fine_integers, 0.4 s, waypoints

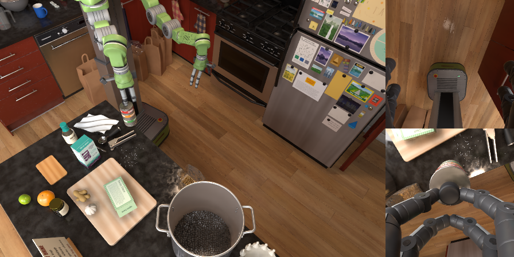R 589 -548 468, 10 -6 -99, -81 58 -12, 19, tips 19 -17 146, 18 18 146, -18 5 143, -18 -5 143. L 637 -17 220, 0 0 -100, 0 -100 0, 126, tips 18 74 147, 18 -74 147, -18 -74 147, -18 74 147. Base. Camera 1239 -1090 1324, -31 52 -79, 84 54 2
58854,-54832,46841,-14127,27362,-1584,1867,1858,-1707,14606,1842,1760,14574,-1842,502,14296,-1842,-512,14288,63689,-1709,22033,-31406,-8,35,12610,1842,7401,14657,1842,-7409,14653,-1842,-7409,14653,-1842,7409,14653,0,0,0

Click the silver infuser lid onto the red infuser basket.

58644,-54823,46982,-14127,27374,-1603,371,1856,472,13623,1842,-1410,12996,-1842,-1651,13030,-1842,1636,13024,63521,-1704,22121,-31415,-4,7,12610,1842,7402,14656,1842,-7410,14653,-1842,-7410,14653,-1842,7410,14652,5723,-455,-172
